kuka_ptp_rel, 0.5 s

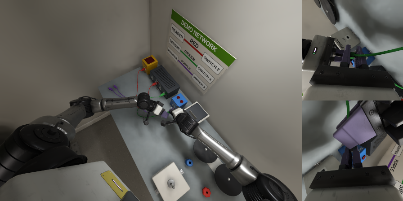R joints 59 20 -97 97 -146 37 -62, 474 88 117, 33 63 -70, 22 67 71, 7. L joints 14 40 -42 111 65 -47 30, 428 110 111, 28 -74 -61, 22 67 -71, 15. Torso joints 452. Base. Head 40 65. Camera 207 39 779, 32 27 -91, 64 -77 0

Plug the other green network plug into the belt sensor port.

R: PTP_REL {A1 0.13, A2 0.25, A3 0.01, A4 0.34, A5 0.10, A6 0.10, A7 0.00}
R: GRIP(26.5)
L: GRIP(0.0)
